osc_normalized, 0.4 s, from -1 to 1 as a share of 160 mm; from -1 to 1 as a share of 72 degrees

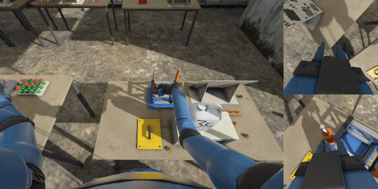R 693 -103 209, 49 48 -72, 70 -71 0, 38. L 468 732 411, 5 19 -98, 45 -88 -15, 40. Base. Head 0 54. Camera 104 1 979, 58 0 -81, 0 -100 0

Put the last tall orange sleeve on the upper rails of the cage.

[-0.086, -0.247, 0.422, -0.053, 0.050, 0.038, 0.19, 0.000, 0.000, 0.000, 0.000, 0.000, 0.000, 0.15, 0.000, 0.000, 0.000, 0.000, 0.000]
